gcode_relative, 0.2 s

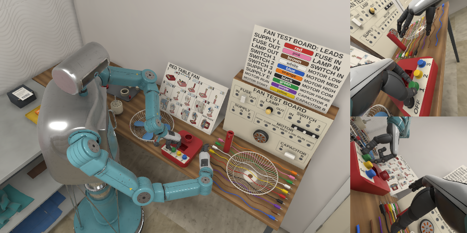R 594 -94 92, 40 59 -70, 1 76 65, 96, tips 15 -12 123, 21 106 124, 4 106 125. L 440 20 57, 0 0 -100, -100 -9 0, 7, tips 15 -30 124, 15 -62 125, 7 -44 63. Base. Camera 265 -932 1281, 13 69 -71, 99 -16 2

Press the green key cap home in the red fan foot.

T2 G91 G1 X-0.3 Y1.0 Z-0.3 A0.0 B0.0 C0.0 S0.0
T2 M100 (thumb) -0.7 7.0 2.4
T2 M100 (index) -2.0 -7.8 3.2
T2 M100 (middle) 0.1 -1.0 0.1
